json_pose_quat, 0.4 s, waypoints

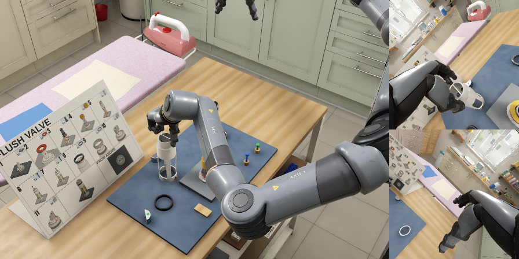R 586 -231 1302, 0 0 -100, 100 0 0, 96, tips 17 -13 122, 29 106 123, 6 107 125, -18 107 121. L 653 112 1043, 0 1 -100, -90 44 0, 59, tips 16 -9 124, 27 -85 125, 6 -84 125, -13 -40 66. Base. Camera 143 916 1940, 34 -65 -68, -89 -45 0
{"right": {"position": [0.586, -0.231, 1.302], "rotation": [0.000, -0.707, -0.707, 0.000], "gripper": 0.096, "thumb": [0.017, -0.013, 0.122], "index": [0.029, 0.106, 0.123], "middle": [0.006, 0.107, 0.125], "ring": [-0.018, 0.107, 0.121]}, "left": {"position": [0.653, 0.112, 1.043], "rotation": [0.000, -0.531, 0.847, 0.003], "gripper": 0.059, "thumb": [0.016, -0.009, 0.124], "index": [0.027, -0.085, 0.125], "middle": [0.006, -0.084, 0.125], "ring": [-0.013, -0.040, 0.066]}, "base": [0.000, 0.000, 0.000]}

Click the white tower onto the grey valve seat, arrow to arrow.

{"left": {"position": [0.653, 0.113, 1.027], "rotation": [0.001, -0.532, 0.847, 0.003], "gripper": 0.058, "index": [0.027, -0.084, 0.125], "ring": [-0.013, -0.041, 0.066]}}
